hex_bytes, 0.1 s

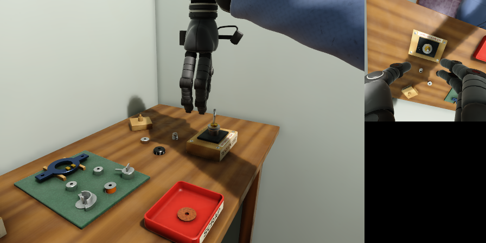R 43 169 574, 0 100 1, -28 0 -96, 68, tips 0 -46 175, 15 45 176, -15 45 176. Base. Camera 289, 0 37 93, 100 -1 0

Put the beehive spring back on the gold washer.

7197D189C8008008008B9800800800800800800800800800800800800
